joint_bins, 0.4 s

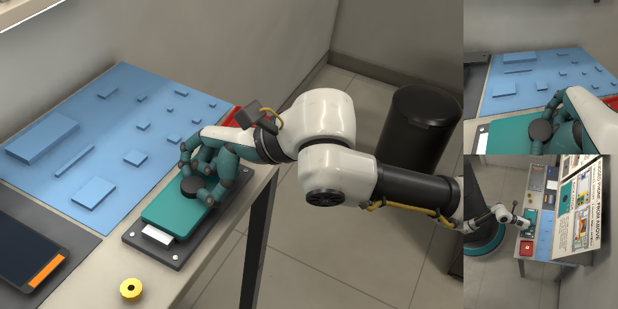R joints -7 27 120 7 -63 77, 464 -333 34, 44 38 -81, 65 -76 0, 18, tips 17 23 107, 17 69 108, 6 45 63, -10 43 56, -22 41 51. Torso joints 356. Base. Camera 352 128 548, 9 -72 -68, -98 -17 5

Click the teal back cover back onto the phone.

129 137 139 135 117 133 80 126 122 128 127 136 128 128 128 133 128 126 132 128 126 130 128 128 128 128
